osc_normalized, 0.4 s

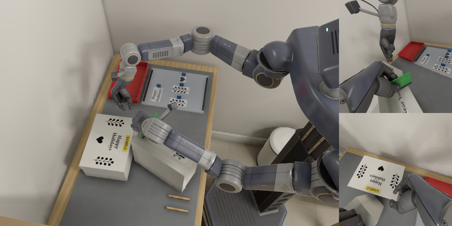R 620 -303 238, -23 54 -81, 80 -37 -48, 8, tips 15 30 124, 15 64 125, 6 44 74, -10 40 66, -21 39 59. L 542 -201 244, -21 -23 -95, -62 79 -5, 0, tips 15 -39 124, 20 -54 126, 4 -55 125, -13 -53 121, -29 -52 110. Base. Camera 587 380 1209, -12 -53 -84, -98 21 1

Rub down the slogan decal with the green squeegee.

[0.002, 0.000, -0.001, 0.000, 0.000, 0.000, 0.83, 0.000, 0.000, 0.000, 0.000, 0.000, 0.000, 0.000, 0.000, 0.000, 0.000, 0.000, 0.000, 0.000, 0.000, 0.000, -0.059, 0.063, 0.003, 0.000, 0.000, 0.000, 1.00, 0.000, 0.000, 0.000, 0.000, 0.000, 0.000, 0.000, 0.000, 0.000, 0.000, 0.000, 0.000, 0.000, 0.000, 0.000, 0.000, 0.000, 0.000]
